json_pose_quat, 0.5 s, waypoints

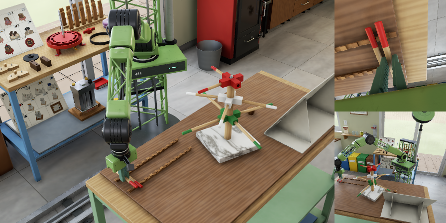R 1016 -308 855, 0 1 -100, 47 -88 -1, 11. Base. Camera 2152 -425 1972, -79 21 -58, 28 96 -4
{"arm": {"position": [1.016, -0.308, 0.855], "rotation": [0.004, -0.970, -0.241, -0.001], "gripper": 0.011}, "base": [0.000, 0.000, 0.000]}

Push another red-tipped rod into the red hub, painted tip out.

{"arm": {"position": [1.061, -0.156, 0.958], "rotation": [0.002, -0.981, -0.191, 0.000], "gripper": 0.000}}
